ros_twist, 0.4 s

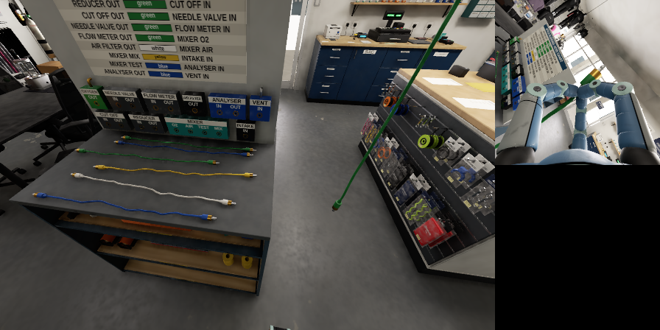R 450 31 663, 52 84 16, 68 -52 51, 0, tips 0 -6 134, 7 4 128, -4 10 135. Base. Head 12 44. Camera 64 227 543, 71 15 -69, 21 -98 0

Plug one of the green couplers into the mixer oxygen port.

twist: {linear: {x: 0.000, y: 0.000, z: 0.000}, angular: {x: 0.00, y: 0.00, z: 0.00}}
gripper: {position: 0.015}
thumb: {thumb_x: 0.000, thumb_y: 0.000, thumb_z: 0.000}
index: {index_x: 0.000, index_y: 0.000, index_z: 0.000}
middle: {middle_x: 0.000, middle_y: 0.000, middle_z: 0.000}
cmd_vel: {linear: {x: 0.000, y: 0.000}, angular: {z: 0.000}}
head: {pan: 0.00, tilt: 0.00}
